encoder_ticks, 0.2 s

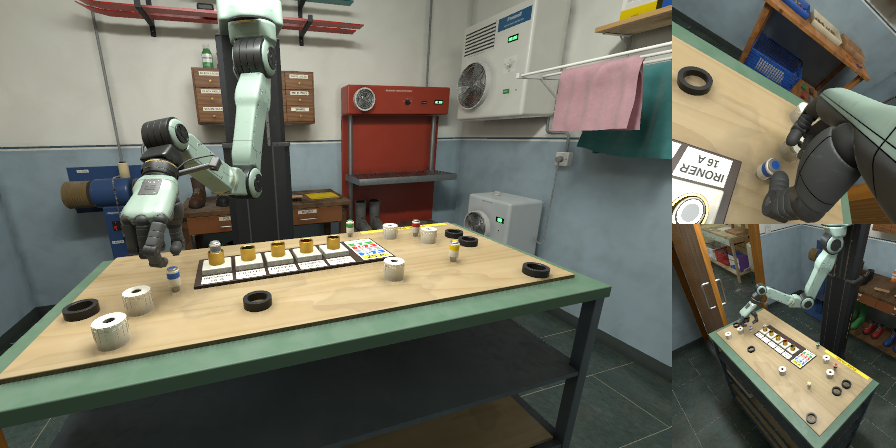R joints 31 16 105 10 -85 -15, 602 -245 73, 0 0 -100, 97 -23 0, 23, tips 22 27 129, 22 86 130, 8 53 89, -13 49 79. Torso joints 685. Base. Camera 1236 -121 300, -91 31 -27, 32 95 -2
2396,2232,3240,2165,1078,1882,23,22,27,129,22,86,130,8,53,89,-13,49,79,685,0,0,2048

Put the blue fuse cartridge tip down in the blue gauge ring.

2396,2222,3229,2166,1098,1878,20,22,30,129,22,84,130,8,53,88,-13,49,79,685,0,0,2048
